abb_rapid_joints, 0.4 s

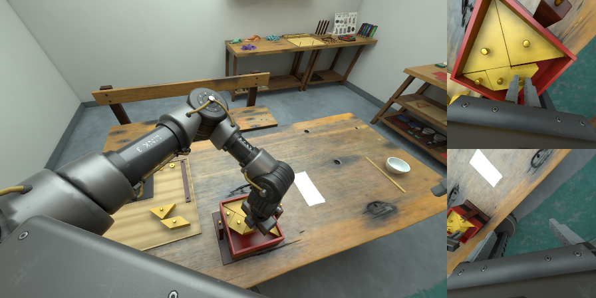R joints -25 132 20 114 -63 29 137, 433 -461 1209, 0 0 -100, 0 -100 0, 110. L joints 86 -11 -116 106 -66 -10 -11, 344 -31 921, 0 0 -100, -60 -80 0, 12. Torso joints 854. Base. Head 16 48. Camera 126 22 1548, 64 18 -74, 27 -96 0
T_ROB_R: MoveAbsJ [-25.2,132.0,19.8,113.5,-62.8,29.1,137.4], vmax, fine, tool0;
T_ROB_R: g_MoveTo 110.0;
T_ROB_L: MoveAbsJ [86.5,-10.9,-116.2,105.8,-66.1,-10.1,-11.3], vmax, fine, tool0;
T_ROB_L: g_MoveTo 12.4;
Set_torso [854.1];
Set_base [0.0,0.0,0.0];
Set_head [15.9,47.9];

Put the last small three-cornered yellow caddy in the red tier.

T_ROB_L: MoveAbsJ [83.7,-11.1,-118.8,102.8,-64.1,-12.1,-13.9], vmax, fine, tool0;
T_ROB_L: g_MoveTo 0.0;
Set_base [0.2,0.2,0.0];
